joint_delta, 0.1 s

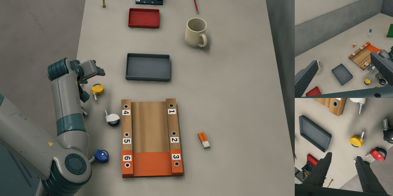R joints 35 64 -63 137 32 -60 1, 504 -230 138, 54 32 -78, -83 36 -43, 58. L joints 74 28 -41 114 -97 77 9, 604 -13 538, 30 -78 -54, -93 -37 1, 128. Torso joints 833. Camera 52 -1121 1392, 36 46 -81, 81 -58 3

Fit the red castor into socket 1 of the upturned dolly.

R379425539495421481742500
